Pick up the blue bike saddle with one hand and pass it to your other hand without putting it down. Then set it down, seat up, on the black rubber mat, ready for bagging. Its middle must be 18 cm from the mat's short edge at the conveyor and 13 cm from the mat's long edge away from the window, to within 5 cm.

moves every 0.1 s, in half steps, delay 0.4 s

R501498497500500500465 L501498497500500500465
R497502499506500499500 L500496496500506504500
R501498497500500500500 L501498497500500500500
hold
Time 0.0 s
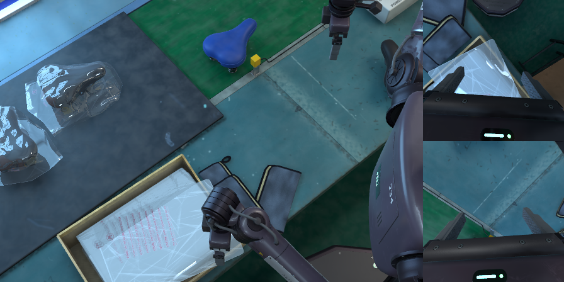C561 R571818502500600500488500401110e612693468 L491835363500600500488500401110e557804306

R503496498
L503500498
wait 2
R497502499506500499500 L494496497501500506500
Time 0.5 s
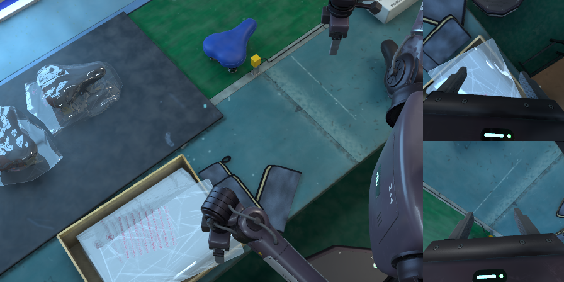C561 R571818501500600500488500401075e612693468 L490834363500600500488500401093e557803307

R488510503517498497500 L480492498503500517500
R476520502528498493500 L465484495503502533500
R466526506539498491500 L452478493504508546500
R458530508546496492500 L449474492504518551500
R452532509551494491500 L454472492500528548500
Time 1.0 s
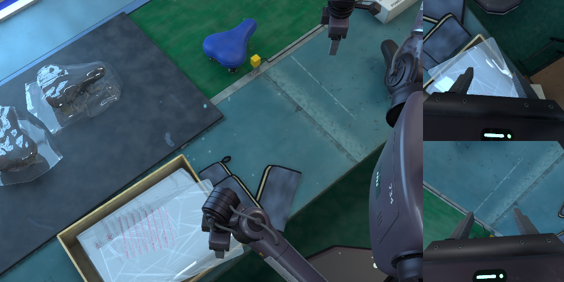C561 R570819502501600503488503401075e612693468 L489834363497600500488500401075e557804306

R448534507552492493500 L467472491495536542500
R444534507552492498500 L479474491490544534500
R441532506552490502500 L489478493487550529500
R439532503551488505500 L495480491485550525500
R433532500550484506500 L497480490484550523500
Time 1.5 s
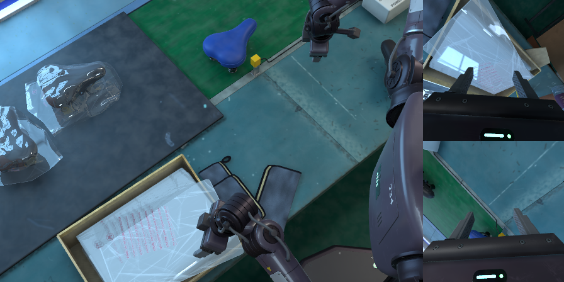C561 R559827504508590542494542410075e604704476 L477828362456590506473493404075e553803290

R430532495548480507500 L498480492485552522500
R442526492541480506500 L499484494488542519500
R464516493528486504500 L500490493491526512500
R476508495518490503500 L500492496493518508500
R479508496513490502500 L501492497495516507500
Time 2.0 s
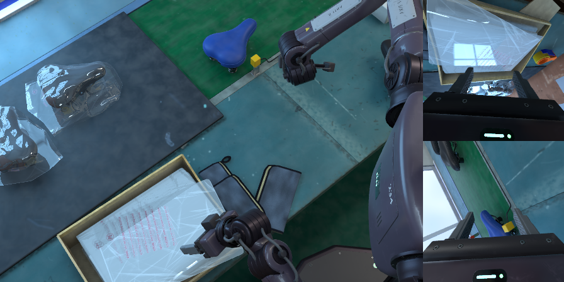C561 R541836506498562578501579438075e594739482 L474822360441578520437470429075e553800276

R479508496513490502500 L501492497495516507500
R480508493514490504500 L500492496495516507500
R476508495514488504500 L500494496495518507500
R468512498518486503500 L501492495494522510500
R461516497523482503500 L501488495492526514500
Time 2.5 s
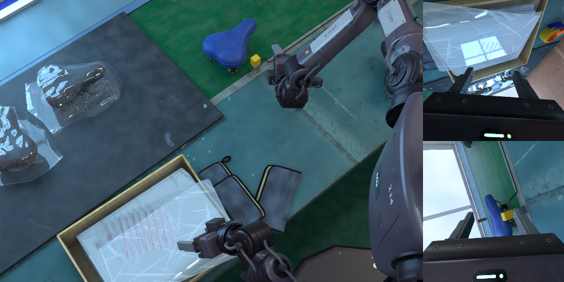C561 R531841505486543589504590457075e590748481 L473820360438573528426457448075e557800271

R459520496523480503500 L500488496490530515500
R457534509521482504500 L499486494488538516500
R458554522518486503500 L500482493486546520500
R467552524513490502500 L503482494485548522500
R485538518e475540468 L503484494485544522500
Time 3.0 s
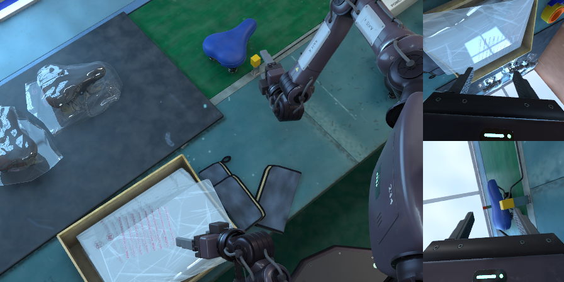C561 R522845504473527592506596474075e572749478 L473817359438569537422447468075e558799268

R499520510 L503486494488536516500
L501490495492524509500
L502494496496512505500
hold
hold
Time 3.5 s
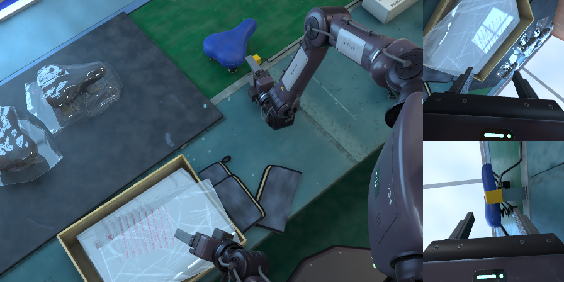C561 R513857510463515592505599486075e557761468 L473813358444564552429430508075e556795261

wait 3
R503496498 L502498496
R503494498
L502498496
hold
hold
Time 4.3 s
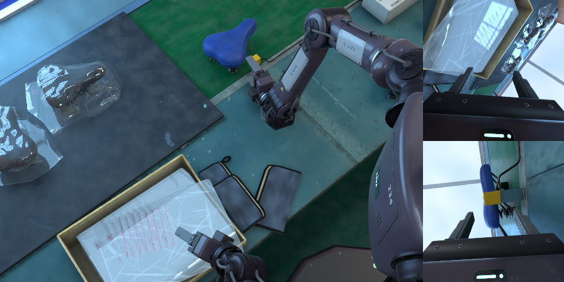C561 R513857510463515592506599486075e557762467 L473812357446564555432429516075e554793259

R491496512
R481494527
R478496538
R480500544
R481502543
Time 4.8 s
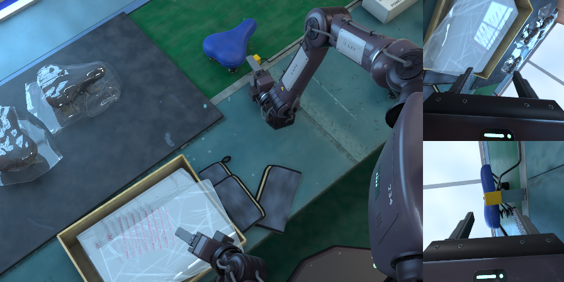C561 R513857510463516592506599486075e557762468 L473812357446564555432429516075e554793259

R485504541
R488504535
R490502527
R496500514
hold
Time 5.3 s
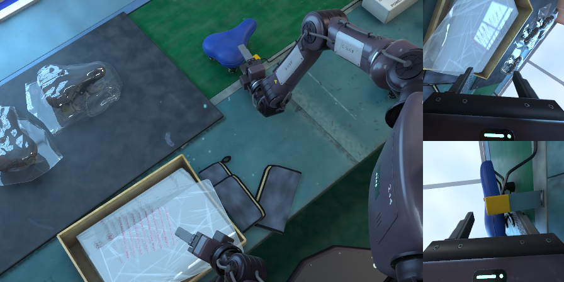C561 R507857522464515592506599486075e555763466 L473812357446564555432429516075e554793259

R501496497
hold
R502496499500500500460
R502496499500500500460
R501496497500500500460
hold
R503498498
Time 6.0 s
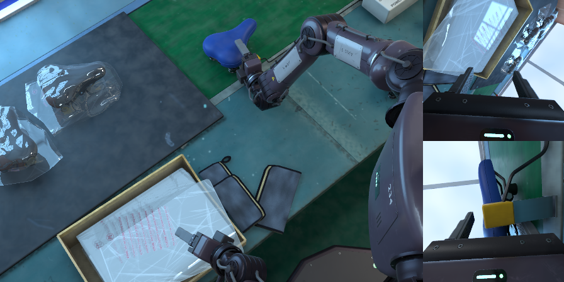C561 R505858527463516592506599486075e555765465 L473812357446564555432429516075e554793259

R503498498500500500460
R502498499500500500460
R501498497500500500490
R501498497500500500490
R502502496499500498490
R502502496498500497490
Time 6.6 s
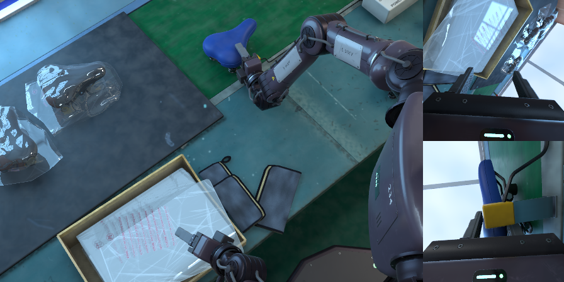C561 R505858527463516592506599485039e555765465 L473812357446564555432429516075e554793259

R501502495498500497490
hold
hold
hold
hold
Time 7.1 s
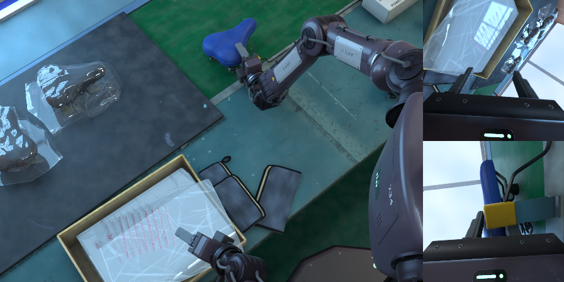C561 R505857527464514592504599487036e555765464 L473812357446564555432429516075e554793259

R502484496 L501498502495508507500
R502460496 L501494506489518513500
R502436496498498497490 L502490511482528520500
R501418497500498500490 L502490515478534526500
R498422497501498502490 L500490512480530525500
R493436492503496501490e518452522 L501492509482526520500
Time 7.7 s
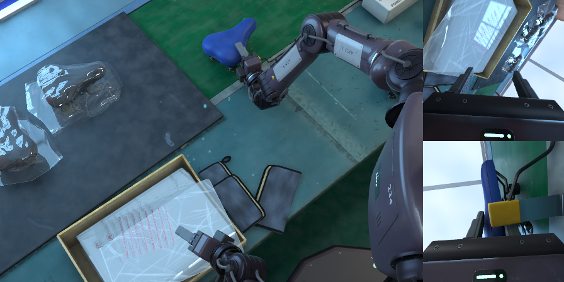C561 R505855527464514592504599486033e555764465 L473812358446564555435427521075e554793259

R491446489503494501500e534468522 L501492509485524518500
R489454485501492502500e543488521 L501492509485524518500
R484456481502486503500e534502515 L503492510485524518500
R480460474505482504500e522510506 L503492510487522517500
R477462472505480504500e508508502 L501492509484522516500
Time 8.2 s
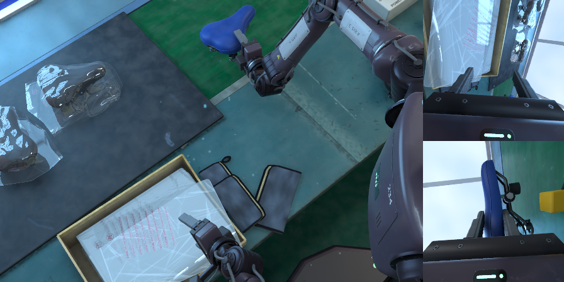C561 R504838525461516591507599485033e559746474 L472810362449563558461422550075e547790258

R466470462503476505500e499510498 L499492510480528521500
R455476450503468505500e495514496 L499490514477536527500
R451480440503462505500e493516495 L501488518474542531500
R452482438503460505500e498518497 L502488520472542532500
R452484438503462505500e501518497 L502488520472542532500
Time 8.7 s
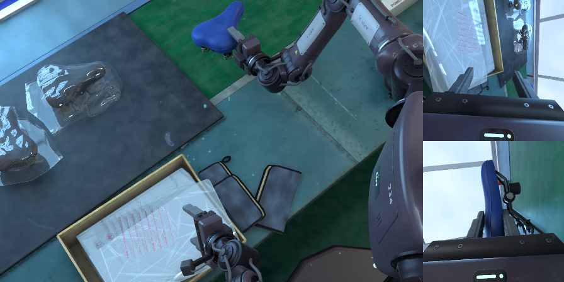C561 R498829519448515584507599486033e568744478 L472808365451564560487427567075e542787258

R452484438504462507500e505520497 L499488519472540532500
R452484438501460506500e506516499 L500488521471538533500
R452484438501460506500e506512499 L501490522470536536500
R451486436501460506500e503512498 L502490527469532539500
R453486435501462506500e502514496 L503492529469528541500
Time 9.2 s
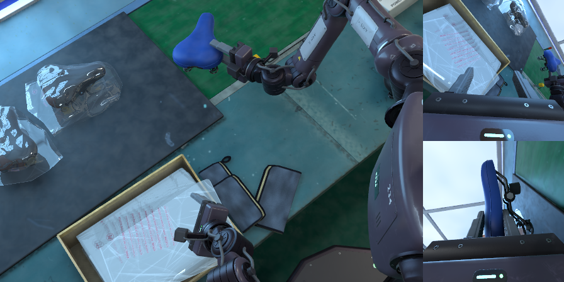C561 R484825503421512560508599491033e568747478 L471805371456565561536450579075e533782260

R456484436503462505500e502514496 L503494533468524544500
R457484435502460503500e498512497 L505494536469520546500
R456484436500460504500e487514494 L504494539470516548500
R455484434500462504500 L505492541469516550500
R456486433500462504500 L505494541469514550500
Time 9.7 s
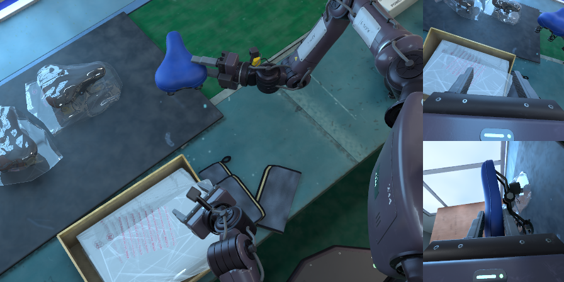C561 R470822487404507527506600495033e571750478 L471803379450566556570494571075e524777265

R457484435501462506500 L505494541471514549500
R460484435501462506500e468524481 L508494542472514551500
R460482435500462504500 L508492542472514551500
R464484438500462504500 L508494542471514549500
R465484440500464504500 L509494543471514549500
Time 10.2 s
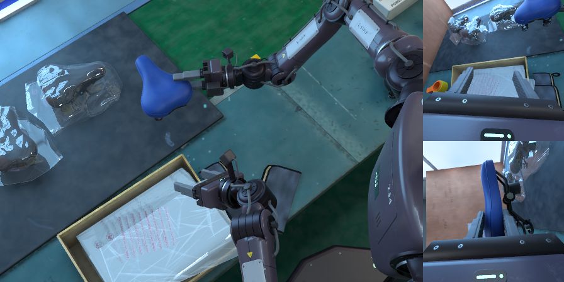C561 R458819469401504490505600498033e568752476 L472802391429553547570547553075e514768274

R473488449500472504500 L509492543469512550500
R481488463500480504500 L511492542469512550500
R491490477499488503500 L512492541472514547500
L511492540474512543500
L511492531479508535500
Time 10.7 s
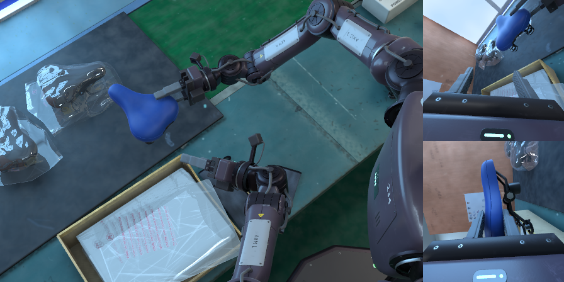C561 R447816453411502455502600501033e558757471 L473801404415528546543587526075e502741299

L509494520485506522500
L505496509493504511500
hold
hold
hold
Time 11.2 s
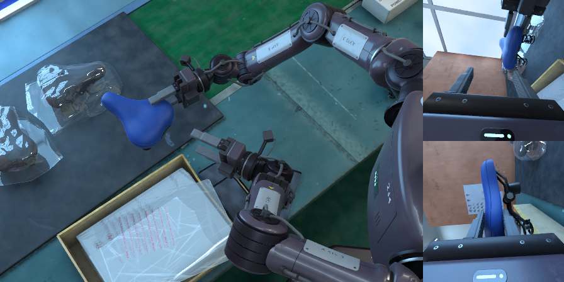C561 R445815449414501449500600501033e555760467 L475799415414505551506600501075e508730326

hold
hold
hold
R504492495498500504500 L503498498
hold
hold
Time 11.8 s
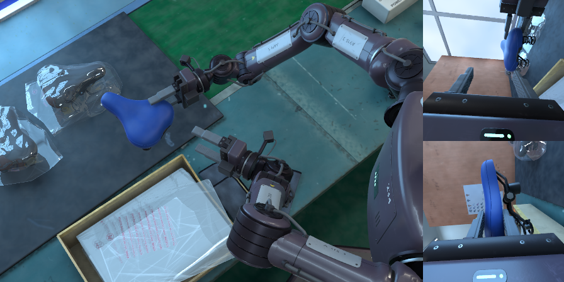C561 R445815449414501449500600501033e555760467 L475799415414503552503600498075e509729329

hold
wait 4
Le497510495
hold
R502492496500500500500e500500507 L502496496e497512490
R503492498e501502509 Le496512493
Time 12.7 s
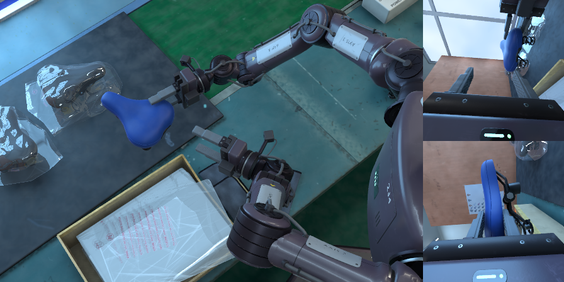C561 R445815449414500449499600500033e555760467 L475799416414503552503600498075e509729329

Re501506506 Le496514489
hold
Re503510505 Le496516489
R502492496e507512508 Le495520487
Re508512509 Le495524484
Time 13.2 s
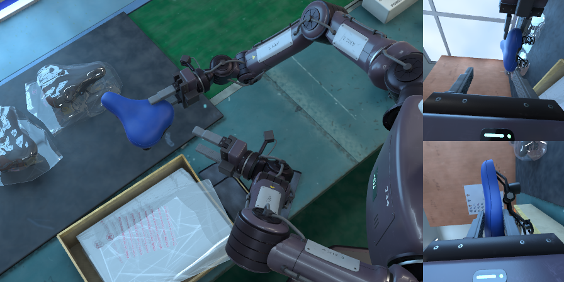C561 R445815449414500449500600500033e555760469 L476799416414503552503600498075e508731327

Re506512506 Le495520484
Re507514508 Le495522484
Re507514508 Le494524482
Re509516508 Le493528481
Re507516508 Le493530481
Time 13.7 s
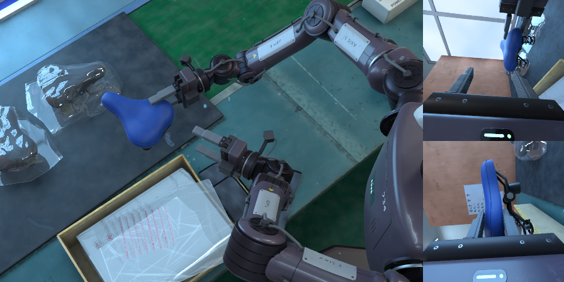C561 R445815449414500449500600500033e557761472 L475799415414503551503600498075e507734323

Re509518508 Le494532478
Re511520507 Le494536478
Re511520507 L503496498e494536478
Re513522506 Le494540478
Re513524506 Le495540480
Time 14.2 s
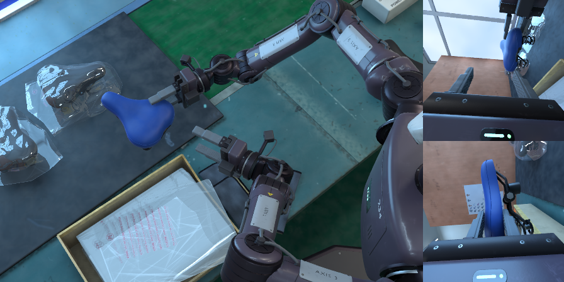C561 R445815449414500449500600500033e561763476 L476799416414504551503600498075e505741318

Re510522506 Le496538481
Re510524506 Le496542481
Re512526505 Le496544481
Re511526503 Le496544481
Re509524504 Le497544483
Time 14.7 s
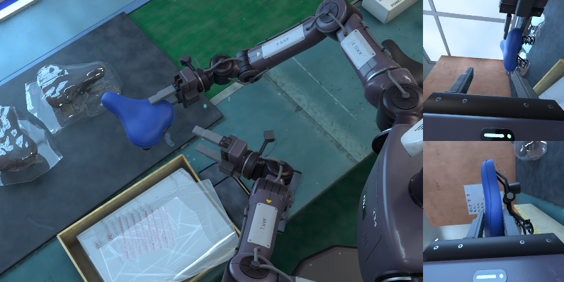C561 R445815449414500449500600500033e566768478 L476799416414504552503600498075e504750312

Re509526504 Le497548483
Re511530503 Le496550486
Re508526502 Le498544489
Re508526502 Le498544489
Re507526500 Le498546492
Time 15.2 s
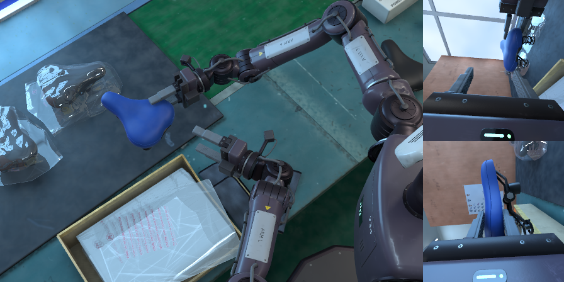C561 R445815449414500449500600500033e571774480 L476798416414503551503600498075e503761306

Re505524501 Le499544494
Re505528501 Le499548494
Re507532500 Le499554494
Re507534500 Le500560496
Re507536500 Le499564498
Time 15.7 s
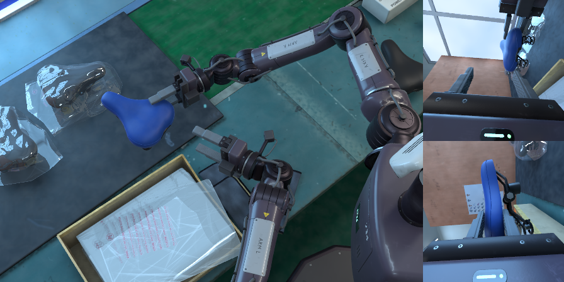C561 R445815449414500449500600500033e575781481 L476799416414504551503600498075e502774302

Re507538500 Le500566500
Re505538501 Le499566503
Re504538500 Le500564504
Re504538500 Le500562507
Re503536501 Le501558509
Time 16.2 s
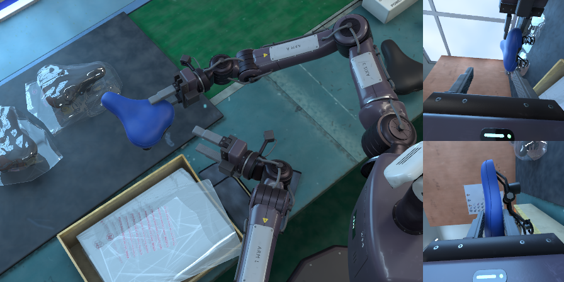C561 R445815449414500449500600500033e579790482 L476799416414504551503600498075e501790300

Re500534500 Le502552511
Re500532500 Le501546513
Re500534500 Le502546515
Re499534498 Le502548515
Re497530499 Le502542515
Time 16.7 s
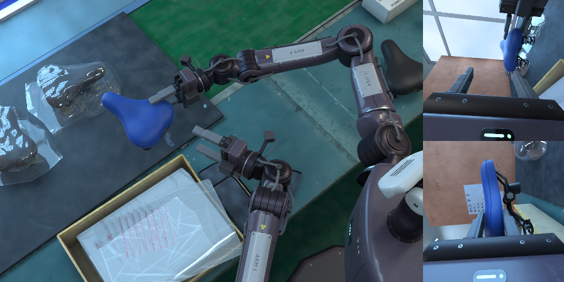C561 R445815449414500449500600500033e582800482 L476799416414504552503600498075e501808301

Re497524499 Le502532515
Re497522499 Le501526513
Re495520499 Le502522511
R503498498e495518499 L501500497e502520511
Re495516499 Le502518511
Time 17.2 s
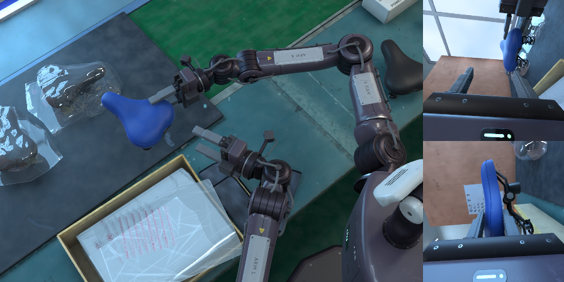C561 R445815449414500449500600500033e583809482 L476799416414504551503600498075e502821305

Re495514499 L503498498e502514511
Le500510507
Re495510499 Le501508506
hold
Re495508499 Le499504503
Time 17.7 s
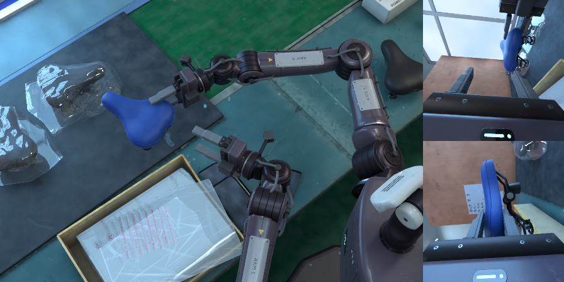C561 R445815449414500449500600500033e583815482 L475799416414503552503600498075e503829308

L502500496
hold
hold
hold
L493512508501500502500
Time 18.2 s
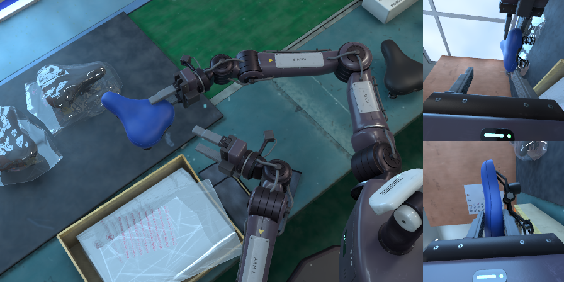C561 R445815449414500449500600500033e583818482 L476799416414503552503600499075e503831310

L482530520500500504500e494442482
L468548533501500506500e500406484
L457560541502500508500e510394497
L443556545504500507500e518404522
L435546547503502505500e520436539
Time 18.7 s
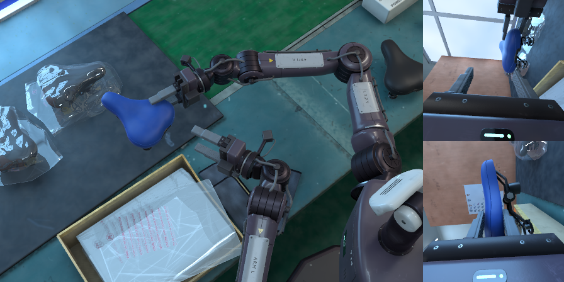C561 R445815449414500449500600500033e583818482 L474801417414503552502600499075e503830309

L436524542e517468541
L444504535e512490541
L453494530e509502536
L460496526
L466498522500500500500
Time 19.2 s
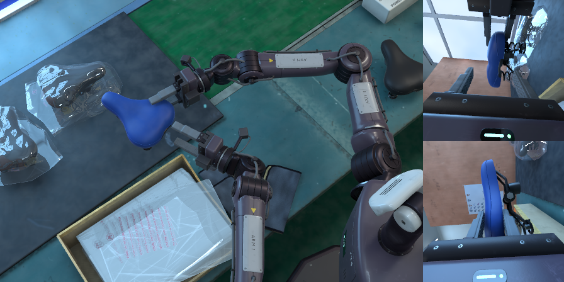C561 R445815449414500449500600500033e583818482 L459815430414496551496600501075e505806311

L476500519
L489498509
hold
L502498496
hold
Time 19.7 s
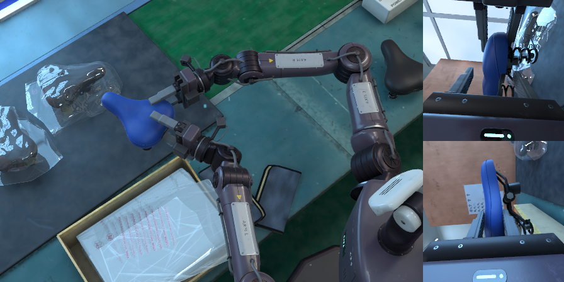C561 R445815449414500449500600500033e583818482 L446815437414496551496600501075e508805320

L502498499500500500460
L503498498500500500460
L502498496500500500460
L502498496
L502498496500500500460
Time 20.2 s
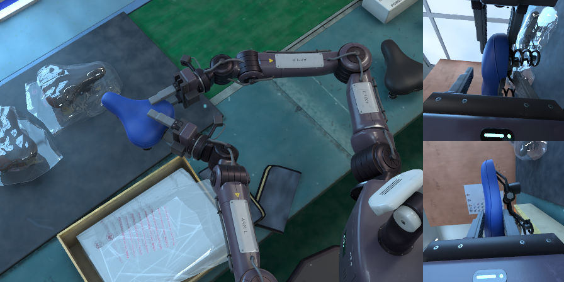C561 R445815449414500449500600500033e583818482 L445815438414496551496600501075e509805322

L503498498500500500460
L503498498500500500490
L503498498500500500490
L503498498500500500490
hold
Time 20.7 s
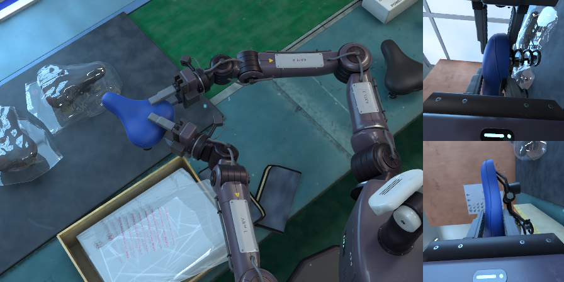C561 R445815449414500449500600501033e583818482 L445815438414496551496600501037e509805322

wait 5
R502496496500500500540
R502496496500500500540
R502496496498500501540 L502498496
R502498496498500501537
hold
hold
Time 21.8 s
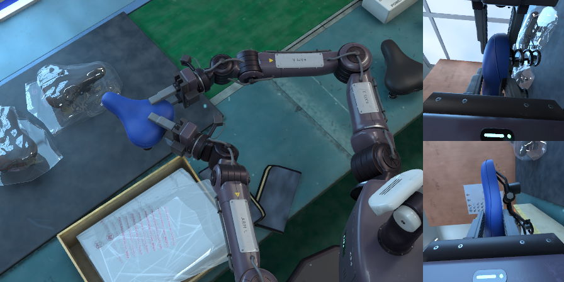C561 R445815449414501448500600501033e583818482 L445815439414497551497600501037e509806322

hold
hold
hold
hold
R511498503
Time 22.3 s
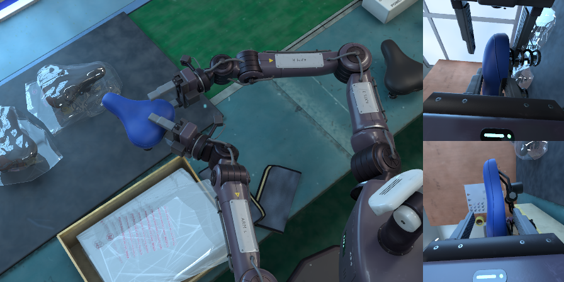C561 R445815449414500448500600500073e583818482 L445815439414497552497600500037e509806322

R525498511
R544496523
R564496534
R564486551
R546470568
R524458574 L508502507500504500500
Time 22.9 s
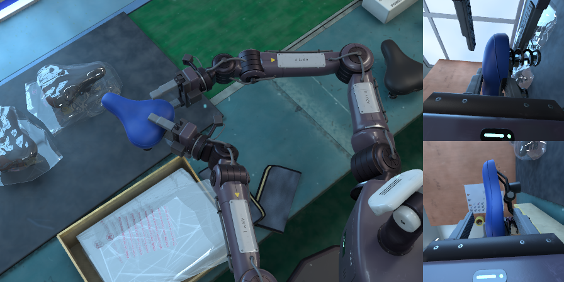C561 R447815451414500449500600500075e585820482 L445815438414497551497600500037e509806322

R508456569 L519512521497512495500
R501460557 L536522542495518491500
R502470538 L547532556493524488500
R502482520 L550548561490526487500
R503490505 L539560551491522489500
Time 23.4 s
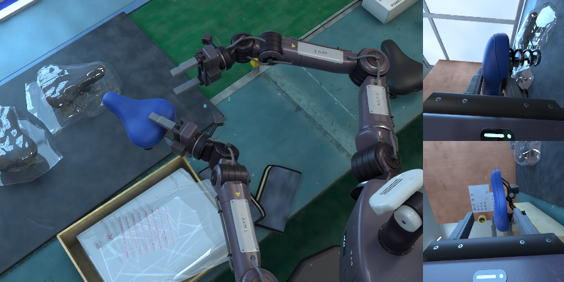C561 R460810466414500449500600500075e596825482 L445815439415498552497600500037e509806322

L527572538496516493500
L511578523498508497500
R501498497 L502570511e505540520
L500550504500502500500
L499526498
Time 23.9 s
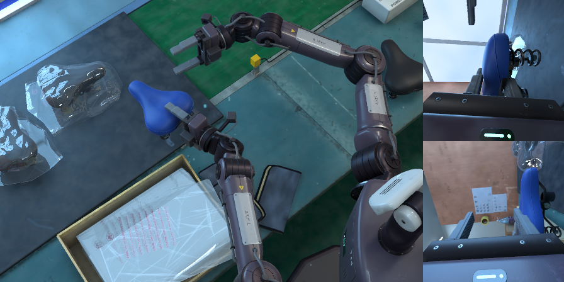C561 R460803476414500448500600500075e593823482 L456827454428512569508599491037e510809328

L502508499
L503498498
hold
hold
hold
